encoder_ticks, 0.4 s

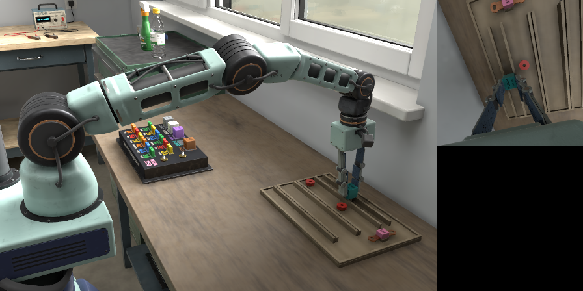R joints 5 72 21 41 -23 66 -80, 741 13 57, 8 -2 -100, -100 1 -8, 28. Torso joints 370. Base. Camera -15 -785 645, 39 82 -41, 91 -42 0
2110,2866,2284,2511,1786,2796,1140,28,370,0,0,2048

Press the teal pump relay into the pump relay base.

2109,2837,2287,2513,1791,2822,1140,0,370,0,0,2048
